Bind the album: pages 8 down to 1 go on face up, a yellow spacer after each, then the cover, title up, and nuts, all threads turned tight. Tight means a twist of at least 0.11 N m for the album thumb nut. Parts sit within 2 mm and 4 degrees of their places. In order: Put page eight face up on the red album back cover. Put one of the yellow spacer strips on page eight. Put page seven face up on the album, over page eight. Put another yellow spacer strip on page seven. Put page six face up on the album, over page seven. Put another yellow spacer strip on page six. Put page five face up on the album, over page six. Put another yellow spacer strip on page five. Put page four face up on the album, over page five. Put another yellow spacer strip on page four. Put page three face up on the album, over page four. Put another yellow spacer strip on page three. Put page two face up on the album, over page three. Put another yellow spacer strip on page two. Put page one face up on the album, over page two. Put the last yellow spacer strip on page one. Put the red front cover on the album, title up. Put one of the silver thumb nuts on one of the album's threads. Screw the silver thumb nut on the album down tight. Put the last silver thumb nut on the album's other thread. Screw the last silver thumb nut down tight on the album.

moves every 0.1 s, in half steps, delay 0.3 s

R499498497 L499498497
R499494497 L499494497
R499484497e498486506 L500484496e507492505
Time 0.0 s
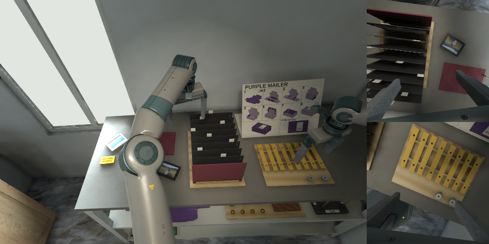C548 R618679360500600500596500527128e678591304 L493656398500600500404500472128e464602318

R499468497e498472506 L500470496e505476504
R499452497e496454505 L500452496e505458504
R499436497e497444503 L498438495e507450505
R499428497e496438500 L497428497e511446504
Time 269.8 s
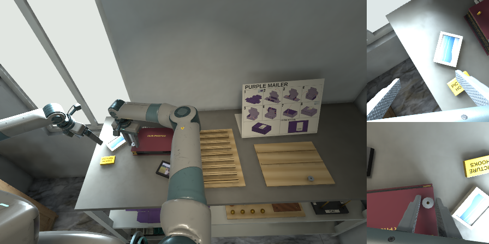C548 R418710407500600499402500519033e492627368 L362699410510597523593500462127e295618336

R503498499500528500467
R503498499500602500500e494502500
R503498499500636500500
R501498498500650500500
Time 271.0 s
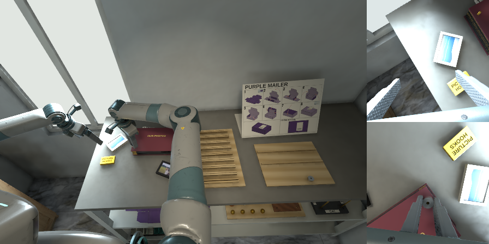C548 R418710407500600500446500584024e492627368 L362699410510597523593500462127e295618336

R501498498500654500500
R501498498500654500500e494504500
R503498499500654500500
R503498499500654500500
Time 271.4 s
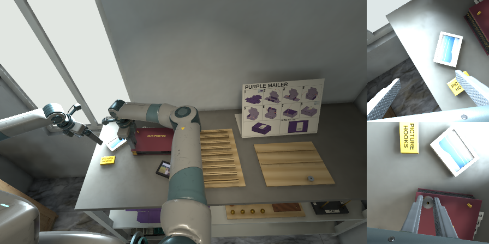C548 R418710407500600500527500596024e492627368 L362699410510597523593500462127e295618336

R503498499500654500500e494506500
R503498499500654500500
R503498499500654500500e491502501
R501498496500654500500
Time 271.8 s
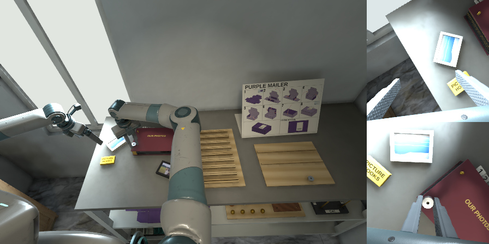C548 R418710407500600500584500554024e492627368 L362699410510597523593500462127e295618336

R501498496500648500500
R501498496500608500500
R501498496500564500500
hold
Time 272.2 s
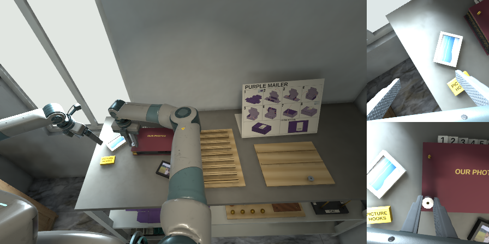C548 R418710407500600500594500465024e492628368 L362699410510597523593500462127e295617336

hold
hold
hold
R503498497500454500510e493496502
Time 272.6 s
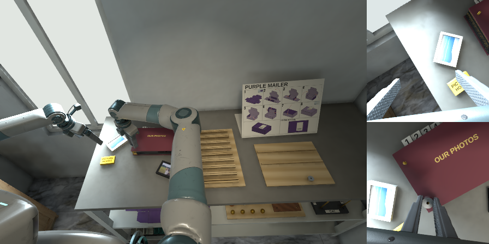C548 R418710407500600500575500433024e492628368 L362699410510597523593500462127e295617336

R503498497500408500509
R503498499500368500500
R503498499500352500500e491498501
R503498499500348500500
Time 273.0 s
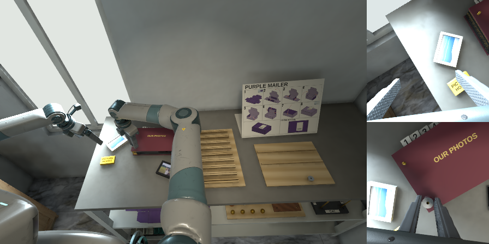C548 R418710407500600500576500435034e492628368 L362699410510597523593500462127e295617336

R501498498500346500500
R501498498500346500500e496500499
R501498498500346500500
R503498499500346500500
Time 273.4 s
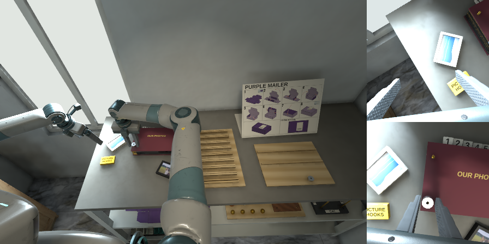C548 R418710407500600500599500514033e492627368 L362699410510597523593500462127e295617336

R503498499500346500500e494500500
R503498497500346500500
R501498496500346500500
R501498496500346500500e494500500
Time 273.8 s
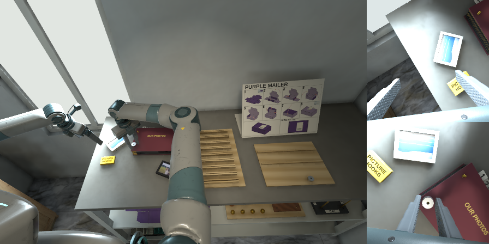C548 R418710407500600500565500576033e492627368 L362699410510597523593500462127e295618336

R501498498499346502500
R503496499499346502500e493496502
R503498499501346503500
R503498499502346501500
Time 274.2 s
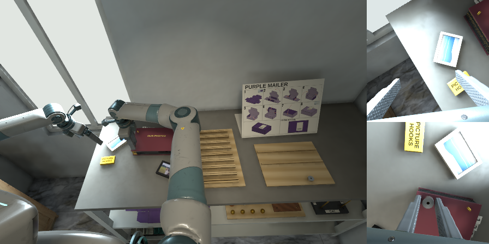C548 R418710407501600500487501599033e492627368 L362699410510597523593500462127e295617336

R503498497502346501500e493500502
R501496496500346500500
R501496496500346500500
R501498498500346500500e494498500
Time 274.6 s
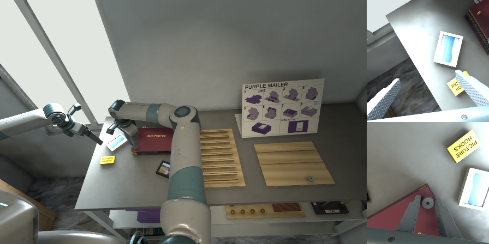C548 R418710407500600500418500557033e492627368 L362699410510597523593500462127e295618336

R503498499500362500500
R503498499500438500500
R503498499500528500467
R503498499499602502500e496506500
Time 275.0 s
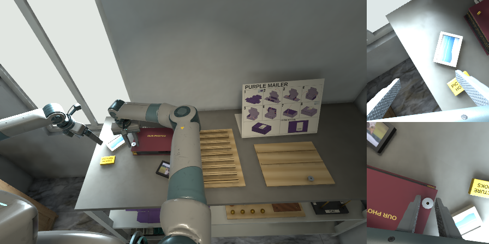C548 R418710407500600500403500477033e492626368 L362699410510597523593500462127e295617336

R503498499502638501500
R503498499502650501500
R503498499500652500500e498504499
R503498497500654500500
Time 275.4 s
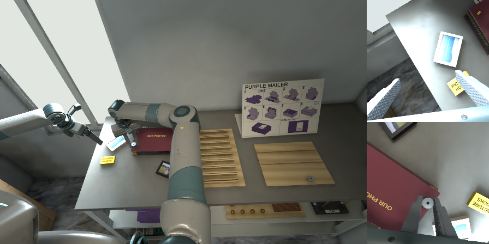C548 R418710407500600500405500468025e492626368 L362699410510597523593500462127e295618336

R503498497500654500500
R503498497500654500500e498504499
R503498497500654500500
R503498497500654500500
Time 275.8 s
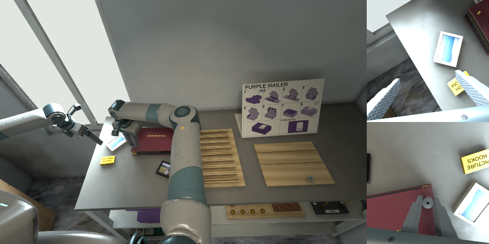C548 R418710407500600500412500547024e492626368 L362699410510597523593500462127e295618336

R503498497500654500500e491506501
R503498497500654500500
R503500497500654500500e491502501
R501500496500656500500
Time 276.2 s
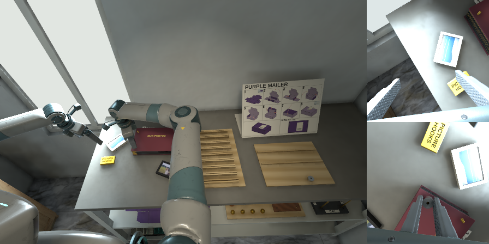C548 R418710407500600500475500597024e492627368 L362699410510597523593500462127e295618336

R501500498500656500500
R501500496500654500500e494502500
R503500497500654500500
R503500497500654500500
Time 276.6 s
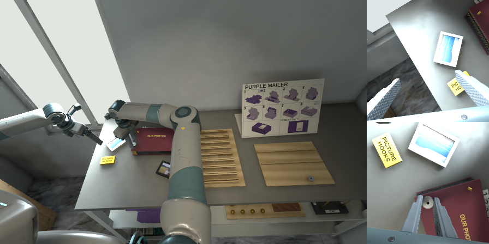C548 R418710407500600500555500584024e492627368 L362699410510597523593500462127e295617336

R503500497498654499500
R503500497500654500500e494508500
R501500496500640500510
R501500496500562500509
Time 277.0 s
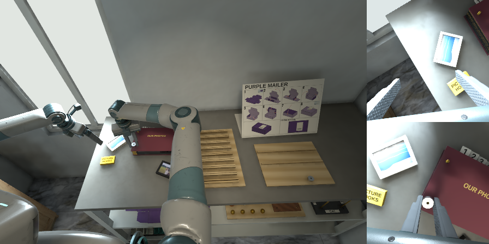C548 R418710407500600500599500515024e492627368 L362699410510597523593500462127e295618336

R501498498500472500500e494500500
R501496498500398500500
R503496499500364500500
R503498499500350500500e494500500
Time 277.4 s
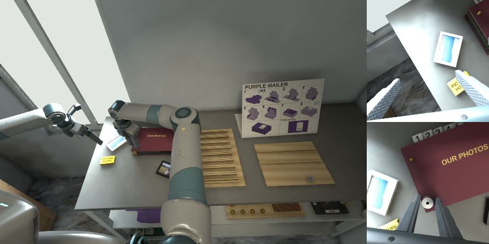C548 R418711407500600500585500447033e492628368 L362699410510597523593500462127e295618336

R503498499500348500500
R503498499500346500500
R501498496500346500500e496496500
R501498496500346500500
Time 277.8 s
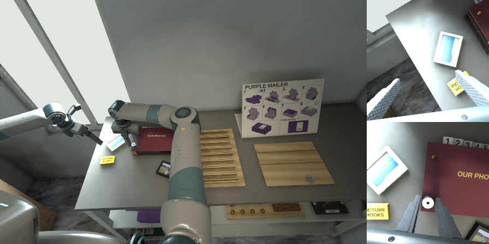C548 R418711407500600500599500514033e492627368 L362699410510597523593500462127e295617336

R501498498500346500500
R501496498500346500500
R501496498500346500500e496500499
R503498497500346500500
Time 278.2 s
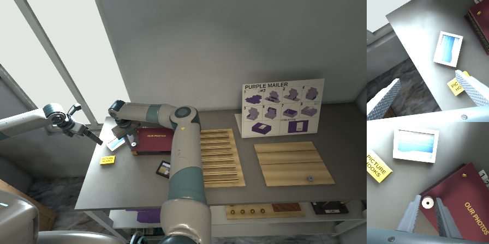C548 R418711407500600500565500576033e492627368 L362699410510597523593500462127e295618336

R503498499500346500500e494498500
R503498499500346500500
R501498498500346500500e494498500
R501498498499346502500
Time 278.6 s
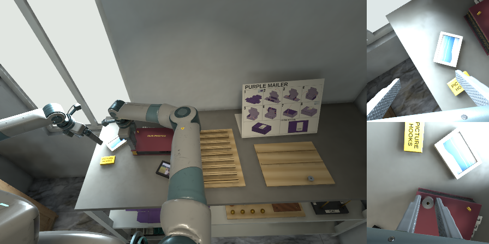C548 R418710407500600500487500599033e492627368 L362699410510597523593500462127e295618336

R501498496499346502500
R503498497500346500500e498500499
R503498497502346501500
R503498499502344501500
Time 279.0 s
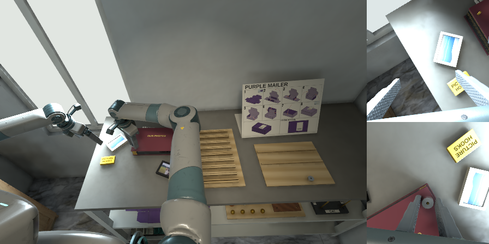C548 R418711407500600500418501557033e492626368 L362699410510597523593500462127e295618336

R503498499500352500500e494502500
R503498499500392500500
R501498498500438500500
hold
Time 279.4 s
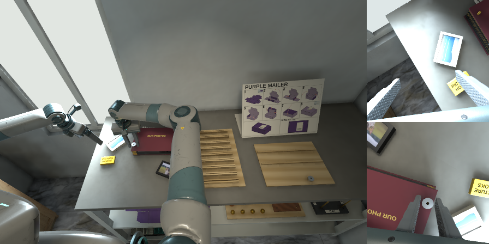C548 R418711407500600500405500468033e492627368 L362699410510597523593500462127e295618336

hold
hold
hold
R503498497500546500467
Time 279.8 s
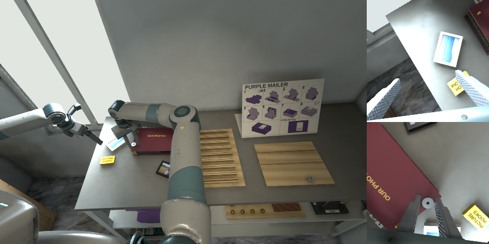C548 R418711407500600500423500436033e492626368 L362699410510597523593500462127e295618336

R503498497500592500500e496502500
R503498497500632500500
R503498497500646500500
R503498497500652500500e494506500
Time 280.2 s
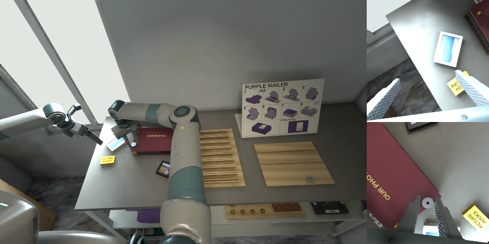C548 R418711407500600500421500438028e492626368 L362699410510597523593500462127e295618336

R501498496500654500500
R501498496500654500500e494500500
R501498496500654500500
R501498496500654500500
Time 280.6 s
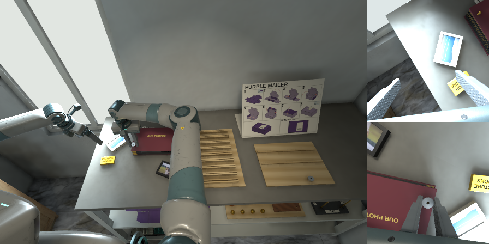C548 R418711407500600500401500517025e492627368 L362699410510597523593500462127e295617336

R501498498500654500500e494504500
R501498498500654500500
R501498498500654500500
R501498498500654500500e494504500
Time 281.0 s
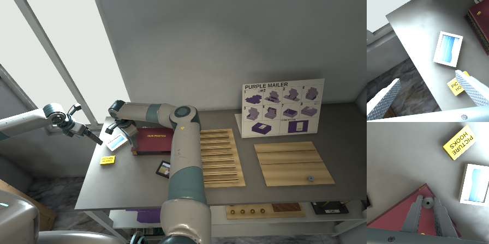C548 R418711407500600500438500578025e492627368 L362699410510597523593500462127e295618336

R501498498500654500500
R501498498500654500500
R501498498500654500500e494504500
R503498499500654500500
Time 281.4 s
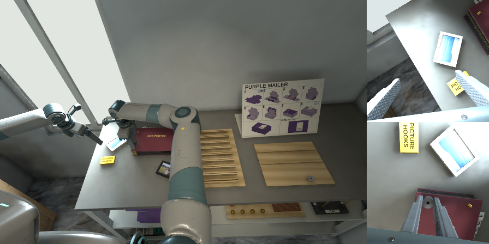C548 R418711407500600500516500599025e492627368 L362699410510597523593500462127e295618336

R503498499500654500500
R503498499500656500500e494506500
R503498499500650500500
R503498499500624500500
